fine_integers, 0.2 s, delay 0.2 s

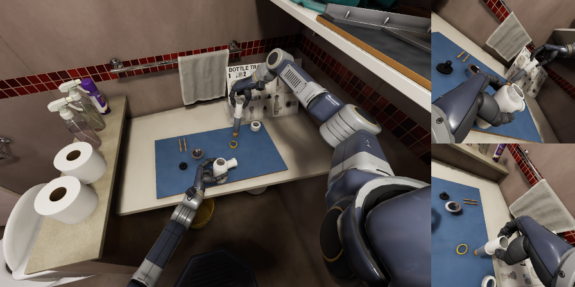R 664 -266 1025, -1 0 -100, 64 76 0, 24, tips 15 26 125, 24 65 126, 6 65 125, -10 43 56, -22 42 51. L 452 -125 896, 25 -96 -14, -97 -25 0, 51, tips 15 -10 124, 24 -76 126, 6 -77 125, -10 -42 56, -22 -41 51. Base. Head -14 52. Camera 107 -20 1519, 59 -15 -79, -24 -97 0
66366,-26631,102535,-10762,-29468,48,2368,1505,2621,12450,2418,6476,12597,568,6502,12494,-1002,4303,5568,-2171,4157,5087,45170,-12522,89600,15113,-11646,13115,5123,1527,-1019,12435,2353,-7593,12554,605,-7691,12495,-1035,-4203,5625,-2167,-4107,5099,0,0,0,-2455,9082

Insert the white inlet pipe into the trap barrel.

66328,-26596,102632,-10760,-29468,48,864,1795,5229,11610,2158,4916,12084,543,5447,12071,-1034,4248,5579,-2130,4156,5085,45162,-12518,89605,15112,-11642,13113,3656,1736,-4664,11643,2170,-5597,12124,537,-5798,11956,-1012,-4192,5679,-2102,-4062,5169,9,14,1,-2432,9079
